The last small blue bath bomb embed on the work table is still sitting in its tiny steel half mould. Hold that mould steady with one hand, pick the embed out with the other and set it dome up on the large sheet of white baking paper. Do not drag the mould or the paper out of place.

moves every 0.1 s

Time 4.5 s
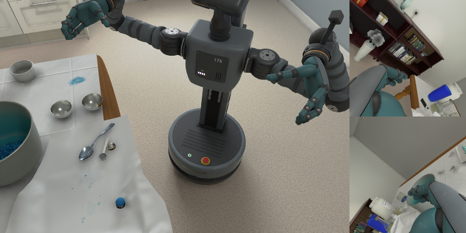C551 R434611422521507403402501479096t515488623i521606624m504606625r487607622l472604602e434661513 L562615358410514458457486589096t515512623i521394624m504394625r487393622l472396602e629662399

R501500501 L501500501
Rm500498500
Ri498500500m500481499r500489501l500498501
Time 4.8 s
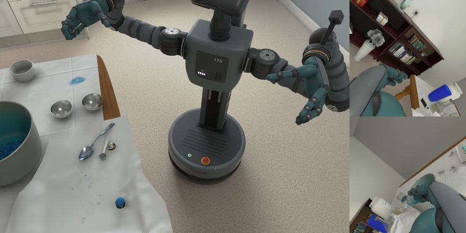C551 R434611422522507403402501478096t515488623i521606624m504606625r487607622l472604602e434661513 L562615358410514458457486589096t515512623i521394624m504394625r487393622l472396602e629662399

Ri496500500m500456485r500458494l502476507
R500499501i495500500m502446462r502437467l506446496
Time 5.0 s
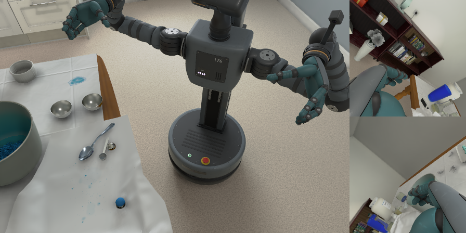C551 R434611422521507403402501479091t515488623i519605624m504582622r487588622l472597606e434661513 L562615358410514458457486589096t515512623i521394624m504394625r487393622l472396602e629662399

Rm502461457r503451448l507440468
Ri498500500m502484470l505463455
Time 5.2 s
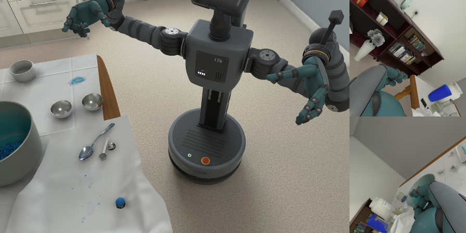C551 R434611422521507403402501479073t515488623i516604624m505547590r489542589l477548596e434661513 L562615358410514458457486589096t515512623i521394624m504394625r487393622l472396602e629662399

Rl501490466
Rm500499494
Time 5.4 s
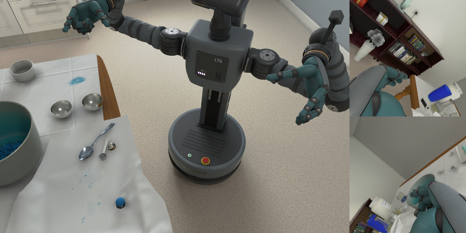C551 R434611422521507403402501479072t515488623i515605624m506544579r490539571l479538566e434661513 L562615358410514458457486589096t515512623i521394624m504394625r487393622l472396602e629662399

Rm500500496r500500498l500502495
Rm500500497r500501496l501501497 Lm500502500
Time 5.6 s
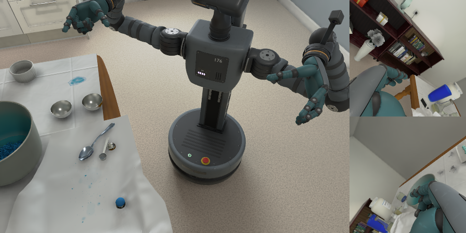C551 R434611422521507403402501479072t515488623i515605624m506544576r490539570l478538562e434661513 L562615358410514458457486589096t515512623i521394624m504394625r487393622l472396602e629662399

Rr500501496 Li498500500m500519499r500511501l500502501
Rr500500498l500500499 Li496500500m500544485r500542494l502524507
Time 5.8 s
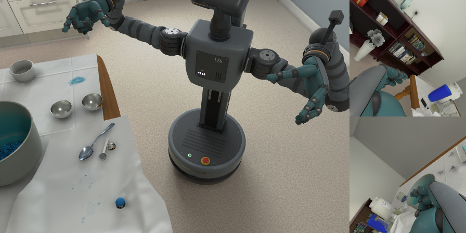C551 R434611422521507403402501479072t515488623i515606624m506544575r490540568l479539560e434661513 L562615358410514458457486589096t515512623i521394624m504396625r487394622l472396602e629662399

Rr500500499 Li495500500m501554462r502563467l506554496
Lm502539457r503549448l507560468
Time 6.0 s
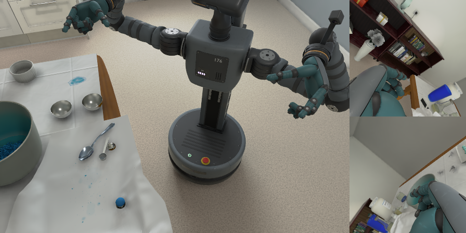C551 R434611422521507403402501479072t515488623i515606624m506544574r490540567l479539560e434661513 L562615358410514458457486589079t515512623i517394624m505440608r488439612l474425609e629662399

Li498500500m502516470l505537455
Lm501504488l501510466
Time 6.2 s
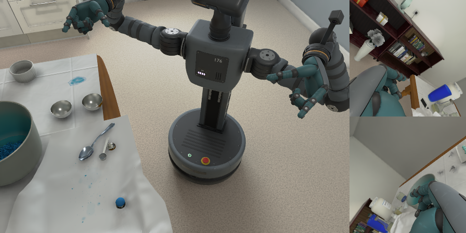C551 R434611422521507403402501479072t515488623i515606624m506544574r490540566l479539560e434661513 L562615358410514458457486589071t515512623i516396624m506456581r490460574l479462576e629662399

Lm500501494
Li500501500m500500496r500499495l500499494
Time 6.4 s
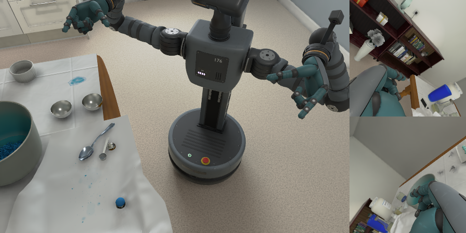C551 R434611422521507403402501479072t515488623i515606624m506544574r490540566l479539560e434661513 L562615358410514458457486589071t515512623i515395624m506456577r490460570l478462563e629662399

Rt500506502i500495502 L500500501t500494501i500506501
R501500500t500511502i500489502 L499500500499501499500t500489501i500511501
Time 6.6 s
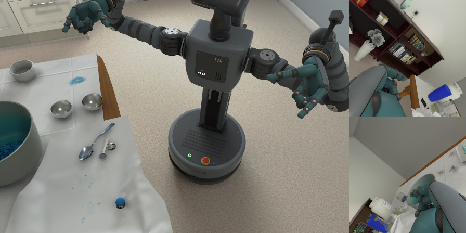C551 R434611422521507403402501479070t515489623i515604624m506544574r490540566l479539560e434661513 L562615358410514458457486589068t515511623i515398624m506456575r490460567l478461560e629662399

R501500496501499501500t500511501i500489501 L496501499497502497500t500488501i500514501
R501501492502497502500t500511500i500488500 L492502499496503494500t500487500i500514500
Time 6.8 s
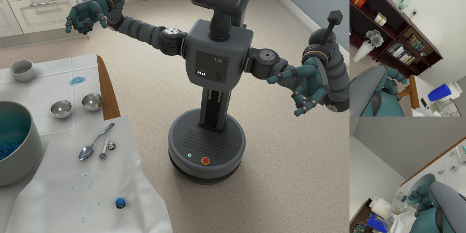C551 R434611421522508403402500478056t515498625i515595626m506544574r490540566l479539560e434661512 L561615357410515459458489590055t515502624i515407625m506456575r490459566l479461560e629662399

R502502487503495502500t500509499i500490499 L486505497493505491500t500488500i500513500
R503505481504494503500t500510500i500489500 L480507496490508488500t500487500i500513500
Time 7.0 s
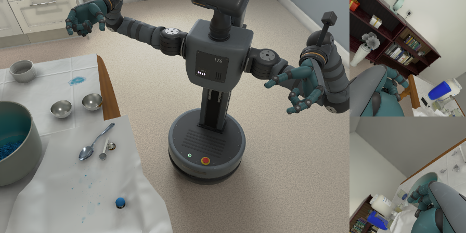C551 R434611418525511404403499474047t515504625i515588625m506544574r490540566l479539560e433660509 L558616357410519462461496592043t515494624i515416625m506456575r490459566l479461560e628663398

R504509474505494504500t500511500i500488500 L473510494488509485500t500487500i500512500
R504512469506493504500t500511500i500488500 L466512492488510483500t500489500i500505500
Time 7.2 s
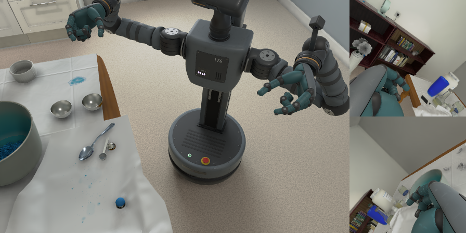C551 R435613414529514405404498471040t515508625i515583625m506544574r490540566l479539560e431660505 L553618356409524465466505594034t515488624i515422625m506456575r490459566l479461560e625664396

R504516465506492504500t500510500i500495500 L461515491487510483500t500492500i500505500
R505519462506492505500t500503500 L459516491487510484500t500499500i500505500m500500499
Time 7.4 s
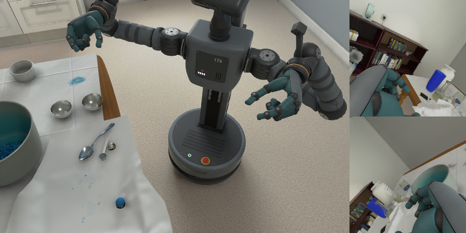C551 R436617405535521409407496464027t515517625i516575625m506544574r490540566l479539560e429660499 L543623353411536470477521595024t515480624i515426625m506456575r490459566l479461560e621665392

R506521461506493505500t500505499i500491499m500500499r500500499l500500499 L459517492487510483500t501489498i501517497m500500497r500500498l501499498
R505522461505493504500t500501500i500497500m501500500r499500500l501500500 L459517492487510483500t500500499i500501500m500501500r500501500l500499500
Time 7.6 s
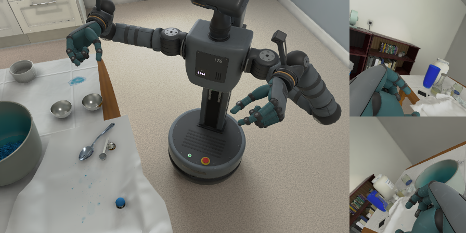C551 R438622396539527412409495458025t515519624i515573625m506544574r490540566l479539560e427660493 L534627351415545474488533594018t515478624i516433625m506456573r490459566l479461559e616666388

R505524461505493504500t500505499i500495499m501500500r500500499 L458517491487510483500t501489498i501507498m500500499r500500499l500500499
R506524461506493504500t501516497i502487497m500500498r500501498l500500498 L457517491487510483500t499503501i499492501m500500502r500500501l500500501
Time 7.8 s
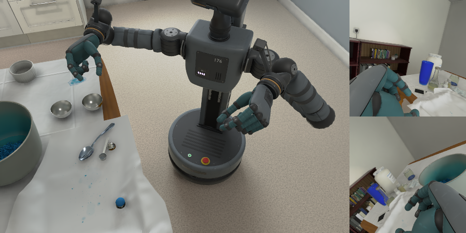C551 R439628387543531416412494453021t515521624i516570625m507544574r490540566l479539560e426662487 L524631349419554475501543590014t516475623i516434624m506457573r490460565l479461559e609666385

R506523461506492504500t500501500i500502500m499500500r500500501l500499500 L458517492487510484500i499494501
R506523461506492504500r500500501l500500501 L458517492486511484500m500500501
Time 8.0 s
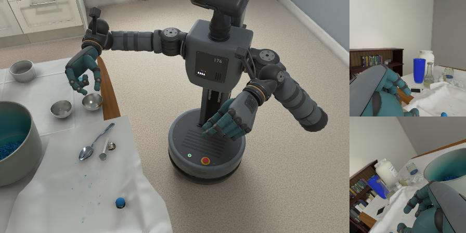C551 R440634378547537420416494447009t516529623i517564624m506544573r490540565l479539559e426663479 L514636347425561476514550585017t515475624i516431625m506457574r490460566l479461559e603666382

R506524461506493505500i498509502 L458518492486511483500
R506524460505493505500m500500501e504502467 L458518492487510483500e483499494
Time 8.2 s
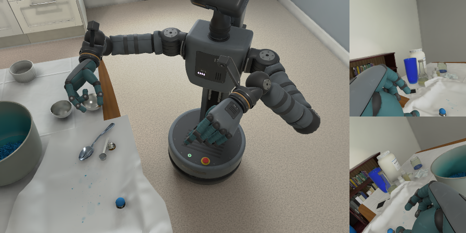C551 R441639369551543425419493442020t515523624i516572625m506544574r490540566l479539560e427664471 L505640345431569475528556578019t515477624i515429625m506457574r490460566l479461560e596665380

R506523460505493504500 L457517492487510484500e468492493
R506523461506493504500t500499500 L457517492487509483500
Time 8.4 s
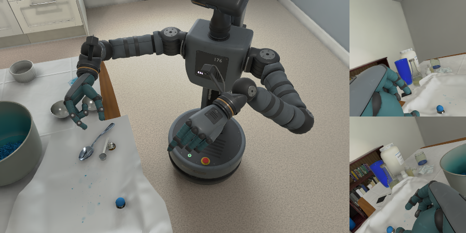C551 R443645360553547430423493437021t515522624i515573626m506543574r490540566l479539560e428664464 L495644342438574474542559569020t515478624i515429625m506457574r490460566l479461560e590663378

R506524461506493504500 L457519492487509483500
R506523461505493504500 L458518492487510484500
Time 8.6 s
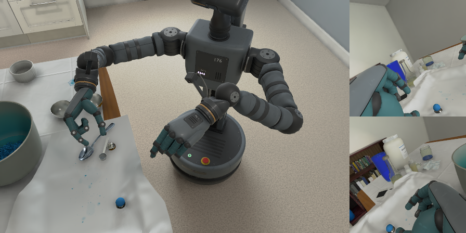C551 R444651351556552436427494432022t515521624i515573626m506543574r490540566l479539560e431664456 L486649340447579470554559560020t515478624i515429625m506457574r490460566l479461560e581661378

R506522463505493505500 L461518493487510483500
R506522465506493505500 L464517494487510483500
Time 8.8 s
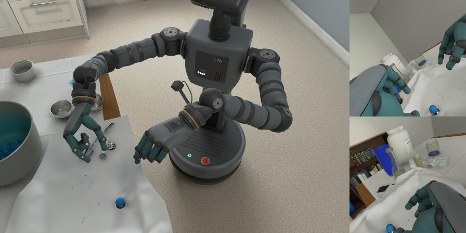C551 R445656343558557441431495427022t515521624i515573626m506543574r490540566l479539560e434664448 L477653338456583466567556549020t515478624i515429625m506457574r490460566l479461560e573659378

R506521470506493504500 L469516495487510484500
R505521476506493504500 L474516496487510484500
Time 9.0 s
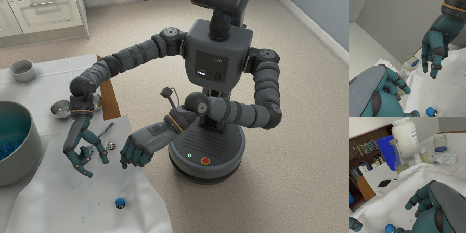C551 R446662336559562448436497423022t515521624i515573626m506543574r490540566l479539560e439663441 L469657337464585461577551538020t515478624i515429625m506457574r490460566l479461560e565657380

R503518483505493505500 L482514498487510484500
R502514489505493504500 L489511500488510485500
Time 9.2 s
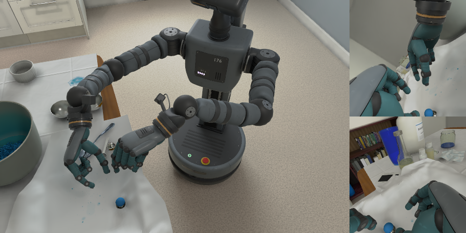C551 R447666332560566454441498420022t515521624i515573626m506543574r490540566l479539560e443662435 L465661336471585455586543527020t515478624i515429625m506457574r490460566l479461560e559655381

R502511495504495503500 L494508501490508488500
R502507498503496503500 L498506501492506490500
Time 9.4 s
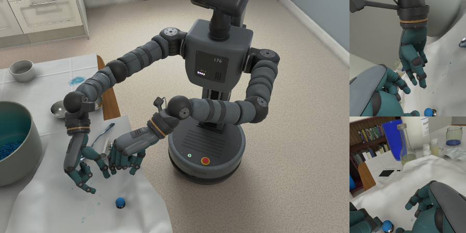C551 R447669330560568459444499417022t515521624i515573626m506543574r490540566l479539560e446661432 L463663335477584450591536518020t515478624i515429625m506457574r490460566l479461560e556654383

R502505500502497502500 L501503501495504493500
R503502501501499501500 L501501501498502497500
